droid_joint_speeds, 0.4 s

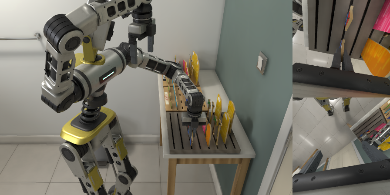R joints 155 11 -102 84 -28 100 -109, 279 1 558, 0 0 -100, 0 100 0, 110. L joints 52 43 -65 99 63 -91 -12, 435 204 87, 0 0 -100, 88 47 0, 5. Torso joints 459. Base. Camera 711 -759 927, -41 74 -54, 88 48 -1

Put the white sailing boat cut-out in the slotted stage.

[0.00, 0.00, 0.00, 0.00, 0.00, 0.00, 0.00, 0.00, 0.01, 0.01, 0.01, 0.02, 0.02, -0.03, 0.01, 1.00, 0.000, 0.000, 0.000, 0.000]
